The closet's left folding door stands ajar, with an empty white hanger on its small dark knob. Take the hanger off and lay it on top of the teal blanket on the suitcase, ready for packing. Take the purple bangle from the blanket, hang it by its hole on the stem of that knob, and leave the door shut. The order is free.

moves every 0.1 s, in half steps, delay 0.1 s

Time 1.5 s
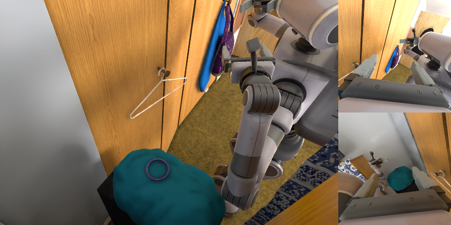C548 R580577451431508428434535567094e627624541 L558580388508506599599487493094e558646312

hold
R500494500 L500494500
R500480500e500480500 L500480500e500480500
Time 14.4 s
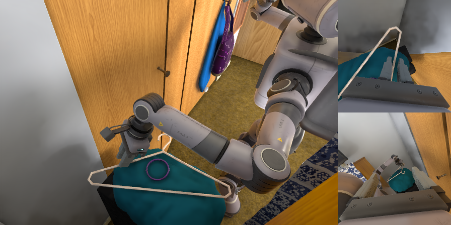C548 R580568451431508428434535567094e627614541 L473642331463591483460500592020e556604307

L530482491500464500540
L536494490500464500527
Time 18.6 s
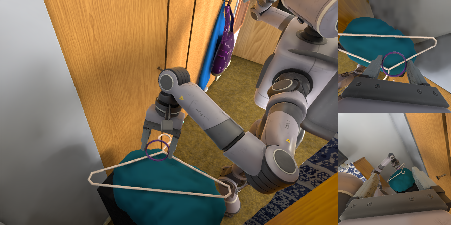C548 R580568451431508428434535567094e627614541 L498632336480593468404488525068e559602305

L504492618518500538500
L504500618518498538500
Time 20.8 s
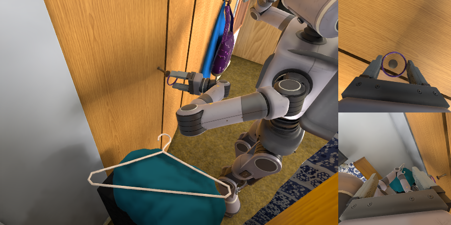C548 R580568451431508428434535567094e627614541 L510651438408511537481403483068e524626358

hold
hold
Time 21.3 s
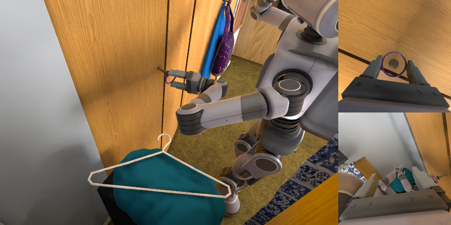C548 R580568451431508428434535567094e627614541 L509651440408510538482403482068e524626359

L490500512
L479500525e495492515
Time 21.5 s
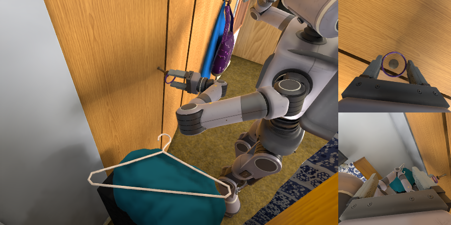C548 R580568451431508428434535567094e627614541 L509651440408510538482403482068e524626359

L470500533e494488521
L467500535
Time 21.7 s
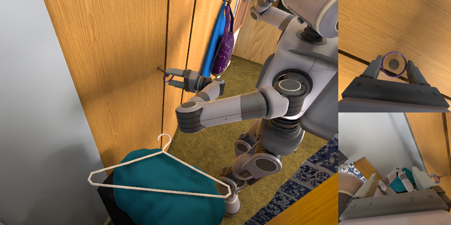C548 R580568451431508428434535567094e627614541 L506651443408510538482403481068e524626361

L470508529
L478516522
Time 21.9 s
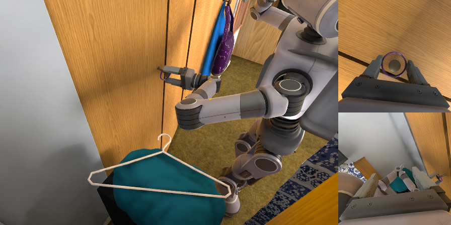C548 R580568451431508428434535567094e627614541 L503651447408510538482403481068e524625363

L487524514
L495524505500502500527
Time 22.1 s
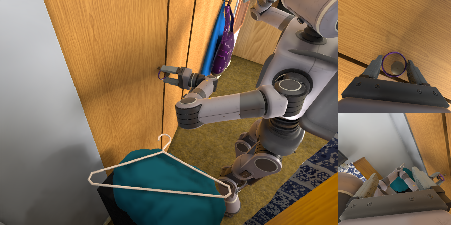C548 R580568451431508428434535567094e627614541 L500653449408510538482403481068e524626365

L500516500
hold
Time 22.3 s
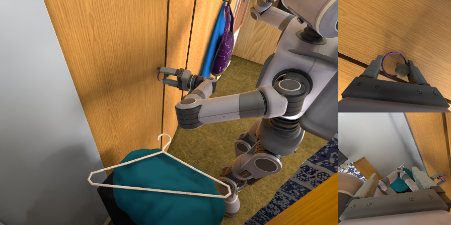C548 R580568451431508428434535567094e627614541 L500655449408510538482403482068e524627365

L500504500
hold
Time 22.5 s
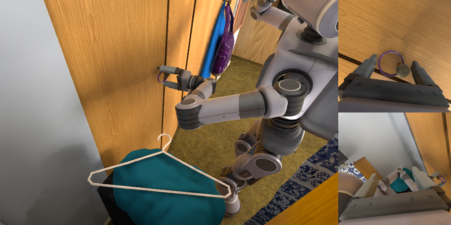C548 R580568451431508428434535567094e627614541 L500656449408510539482403482094e524627365

hold
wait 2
L490500510
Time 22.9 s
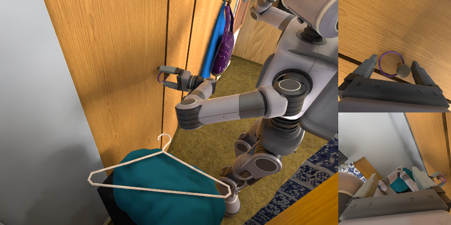C548 R580568451431508428434535567094e627614541 L500656449408510539482403482094e524627365

L480502521
L473502526500498500500
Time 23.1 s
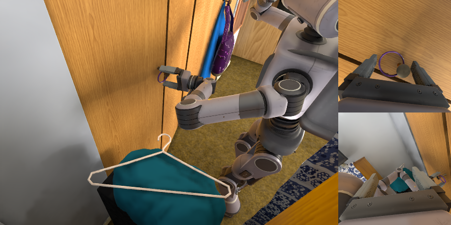C548 R580568451431508428434535567094e627614541 L499656450408510539482403482094e524627366

L473500526500496500500
L469500529500492500500e500498536
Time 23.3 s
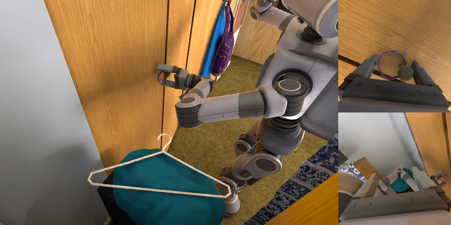C548 R580568451431508428434535567094e627614541 L497656453408510538482403482094e524628368

L464500534500486500500e502498549
L454500543500482500500e506504560
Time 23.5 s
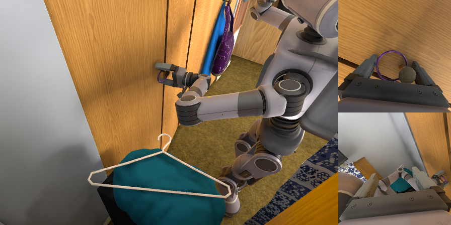C548 R580568450431508428434535567094e627614541 L495656454407510537482403481094e524628371

L450500542500482500500e509508563
L455500537500484500500e509504552
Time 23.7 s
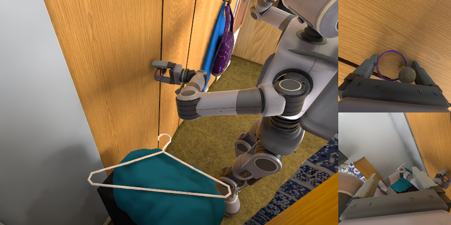C548 R581568450431508428434535567094e627614541 L491656458406509531484403480094e524628377

L462500530500486500500
L472500521498488500500
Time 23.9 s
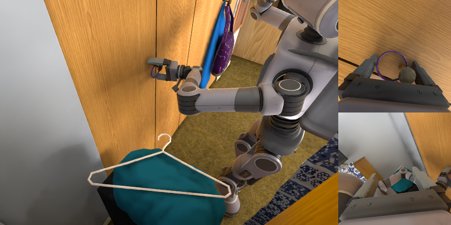C548 R580568451431508428434535567094e627614541 L486656463404509525485403479094e525629383

L479500515498492500500
hold
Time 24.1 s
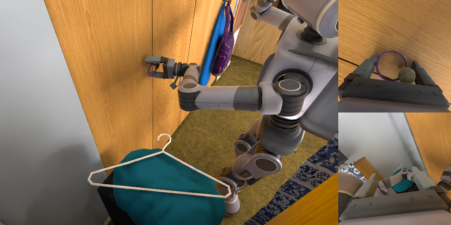C548 R580568451431508428434535567094e627614541 L481656466402509519487403478094e527629388

L493500505
hold
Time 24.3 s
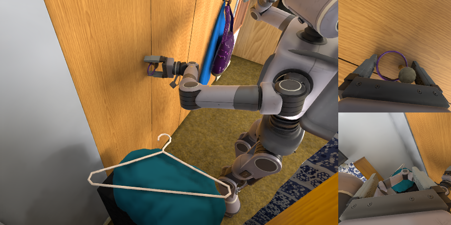C548 R581568450431508428434535567094e627614541 L481656466402509517487403478094e527629389

hold
L507500495
L525500484
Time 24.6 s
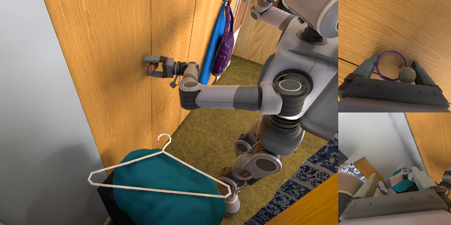C548 R581568450431508428434535567094e627614541 L481656466402509517487403478094e527629389

L553502467
L571498456e495502473
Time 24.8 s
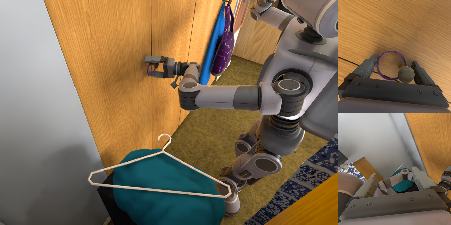C548 R580568451431508428434535567094e627614541 L483656465402510517487403478094e527630387

L575480452e492492474
L566456457e490484474
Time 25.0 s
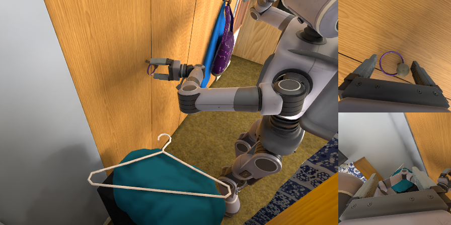C548 R580568451431508428434535567094e627614541 L490656461402510518486403479094e526630384

L548434468e489474480
L530420479e491464492
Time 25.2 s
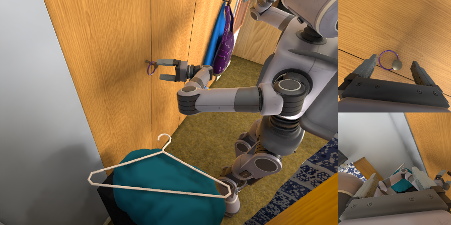C548 R580568451431508428434535567094e627614541 L496653457402510518486403478094e525629382

L516430489
L511452494
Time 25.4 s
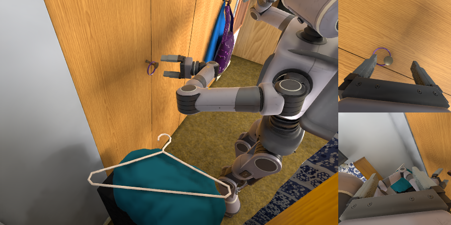C548 R580568451431508428434535567094e627614541 L501644454402510518486403479094e524625380

L505476497
L500492498
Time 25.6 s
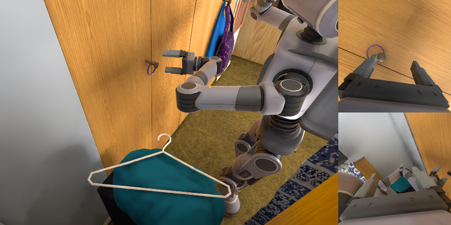C548 R580568451431508428434535567094e627614541 L502638453402510518486403478094e524622380

hold
hold
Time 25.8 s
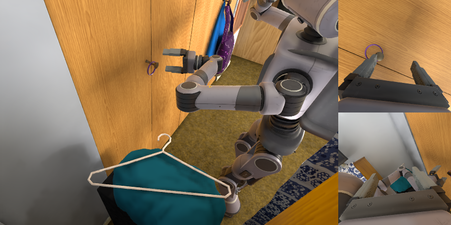C548 R580568451431508428434535567094e627614541 L502638453402510518487403479094e523622380

hold
hold
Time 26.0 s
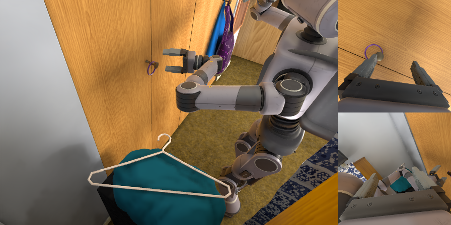C548 R580568451431508428434535567094e627614541 L502637453402510518487403478094e523622380

hold
hold
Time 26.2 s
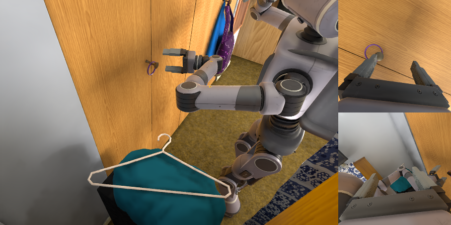C548 R580568451431508428434535567094e627614541 L502637453402510518487403478094e523622380

hold
hold
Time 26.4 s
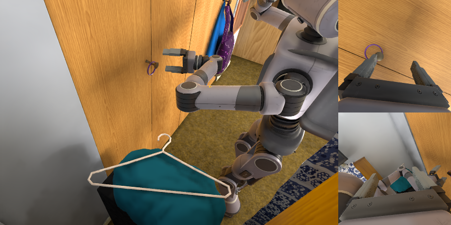C548 R580568451431508428434535567094e627614541 L502637453402510518487403478094e523622380

done
